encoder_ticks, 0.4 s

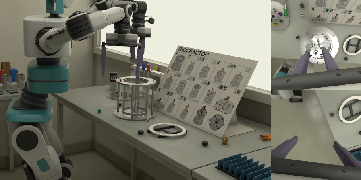R joints 130 65 -108 122 -73 111 -26, 339 -346 281, -5 -26 -97, 98 -17 0, 128. L joints 117 9 -101 76 118 -91 102, 470 5 282, -1 0 -100, 61 -79 -1, 44. Torso joints 349. Base. Camera 108 -1902 607, 18 95 -24, 98 -18 4
3533,2786,815,3431,1221,3310,1751,128,3376,2148,899,2911,3387,1015,3209,44,349,0,0,2048

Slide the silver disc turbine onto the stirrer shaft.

3532,2787,815,3431,1220,3309,1751,128,3359,2107,893,2840,3375,1016,3181,4,349,0,0,2048
